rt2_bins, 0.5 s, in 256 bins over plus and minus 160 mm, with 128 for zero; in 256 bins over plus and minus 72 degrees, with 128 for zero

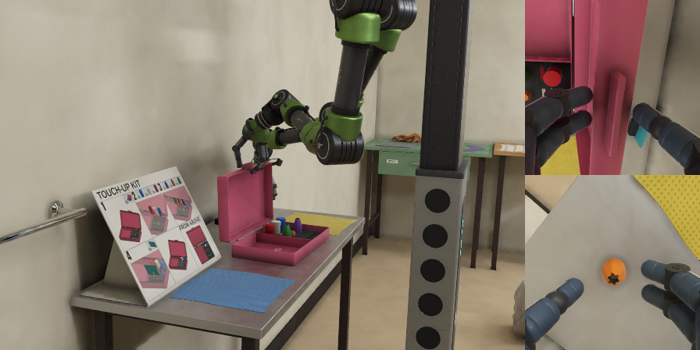R 567 -497 923, -14 -15 -98, -73 68 0, 49, tips 0 -33 146, 12 32 147, -12 32 147. L 487 -86 1100, 25 -1 -97, 97 -5 25, 34, tips 0 26 145, 12 -25 147, -12 -25 147. Base. Camera -248 1765 1418, 34 -92 -17, -94 -35 2

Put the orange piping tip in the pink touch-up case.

0 128 128 128 128 128 128 157 128 128 128 128 128 128 128 128 128 190 125 94 129 138 128 187 128 128 128 128 128 128 128 128 128 128 128 128
